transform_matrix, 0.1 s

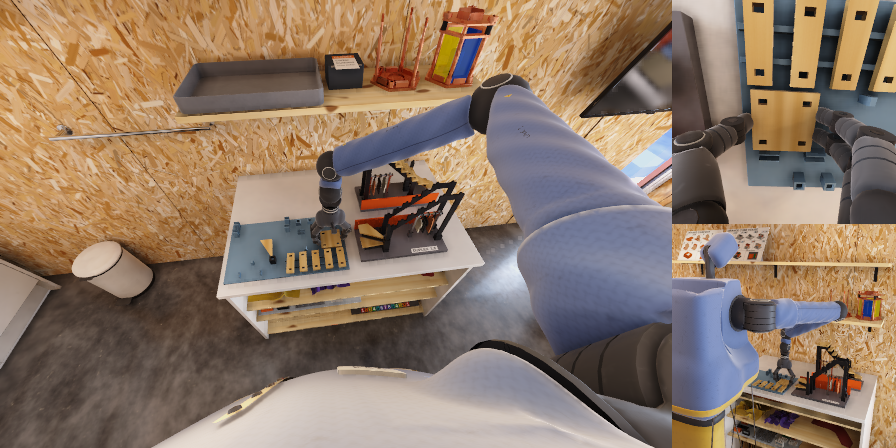R 695 -75 30, 0 2 -100, 2 100 2, 77, tips 0 -51 176, 15 49 178, -15 49 178. Head -9 52. Camera 133 -16 840, 61 -9 -79, -15 -99 0
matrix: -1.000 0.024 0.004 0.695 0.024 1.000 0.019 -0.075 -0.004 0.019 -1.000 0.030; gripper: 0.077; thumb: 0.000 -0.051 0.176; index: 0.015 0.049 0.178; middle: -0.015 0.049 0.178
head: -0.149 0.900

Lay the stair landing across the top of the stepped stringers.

matrix: -1.000 0.024 0.004 0.695 0.025 0.999 0.020 -0.076 -0.004 0.020 -1.000 0.042; gripper: 0.062; thumb: 0.000 -0.026 0.172; index: 0.015 0.030 0.175; middle: -0.015 0.029 0.175
head: -0.148 0.900
